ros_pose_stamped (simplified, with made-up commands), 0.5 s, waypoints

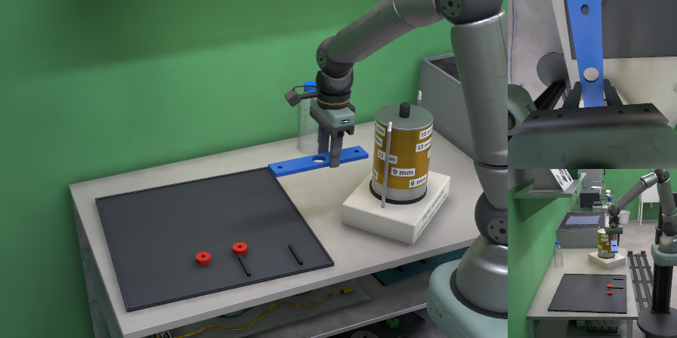R 190 -393 957, 3 0 -100, 1 -100 0, 41. Camera 820 860 1761, -30 -81 -51, -93 36 -2
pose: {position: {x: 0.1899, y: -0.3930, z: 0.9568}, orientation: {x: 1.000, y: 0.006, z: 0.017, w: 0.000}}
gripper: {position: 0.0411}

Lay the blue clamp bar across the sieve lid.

pose: {position: {x: 0.0631, y: -0.4455, z: 1.0469}, orientation: {x: 0.973, y: 0.230, z: 0.004, w: -0.001}}
gripper: {position: 0.0010}
